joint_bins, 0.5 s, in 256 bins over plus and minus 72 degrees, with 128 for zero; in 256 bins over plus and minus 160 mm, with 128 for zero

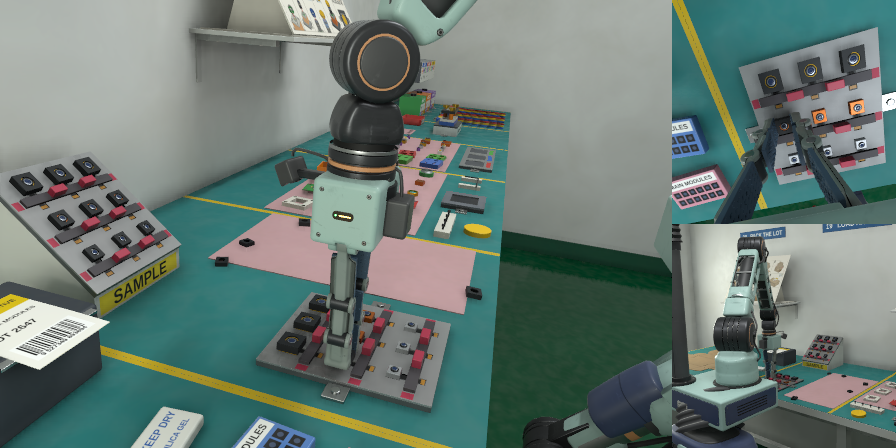R joints -32 38 0 104 1 38 30, 451 258 31, 1 1 -100, 1 -100 -1, 20. Torso joints 307. Base. Camera 330 708 330, 28 -90 -34, -94 -32 8

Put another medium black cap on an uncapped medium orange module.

128 126 128 128 128 130 128 65 128 128 128 128
